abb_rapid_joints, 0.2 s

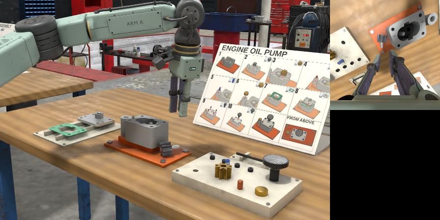R joints -55 103 83 81 -95 -103 -26, 785 169 141, 0 14 -99, 1 99 14, 22. Torso joints 617. Base. Camera 334 -716 420, 40 87 -28, 91 -41 1
MoveAbsJ [-55.0,103.1,83.0,80.8,-94.5,-102.8,-25.5], vmax, fine, tool0;
g_MoveTo 22.3;
Set_torso [617.2];
Set_base [0.0,0.0,0.0];

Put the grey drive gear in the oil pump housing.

MoveAbsJ [-55.8,99.2,84.8,83.9,-90.8,-99.7,-22.6], vmax, fine, tool0;
